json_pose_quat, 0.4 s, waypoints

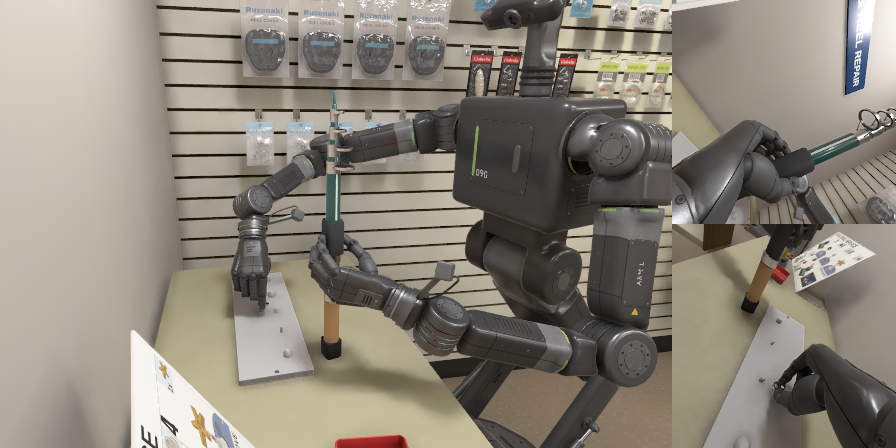R 545 -162 837, -3 2 -100, 34 94 0, 0, tips 15 38 125, 16 58 126, 7 43 68, -10 41 61, -21 40 56. L 467 30 1030, 2 -91 40, -100 -3 -1, 28, tips 15 -22 125, 22 -65 126, 4 -65 126, -12 -64 122, -28 -60 109. Base. Camera 750 646 1285, -40 -86 -31, -91 42 2
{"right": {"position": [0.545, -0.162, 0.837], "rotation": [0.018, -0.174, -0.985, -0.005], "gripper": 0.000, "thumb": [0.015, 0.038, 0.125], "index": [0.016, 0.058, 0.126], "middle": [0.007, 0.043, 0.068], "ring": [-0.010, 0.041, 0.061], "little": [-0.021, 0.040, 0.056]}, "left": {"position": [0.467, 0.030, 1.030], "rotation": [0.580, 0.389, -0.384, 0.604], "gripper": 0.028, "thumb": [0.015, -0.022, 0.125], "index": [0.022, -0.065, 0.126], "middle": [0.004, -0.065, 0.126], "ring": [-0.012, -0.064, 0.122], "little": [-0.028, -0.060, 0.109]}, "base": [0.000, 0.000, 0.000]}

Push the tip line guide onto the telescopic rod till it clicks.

{"right": {"position": [0.562, -0.148, 0.900], "rotation": [0.019, -0.205, -0.979, -0.006], "thumb": [0.015, 0.044, 0.123], "index": [0.016, 0.052, 0.124], "middle": [0.006, 0.043, 0.068]}, "left": {"position": [0.467, 0.030, 1.029], "rotation": [0.581, 0.390, -0.383, 0.604], "gripper": 0.013, "thumb": [0.015, -0.044, 0.120], "index": [0.021, -0.051, 0.122], "middle": [0.004, -0.061, 0.124], "ring": [-0.012, -0.061, 0.121], "little": [-0.027, -0.058, 0.109]}}
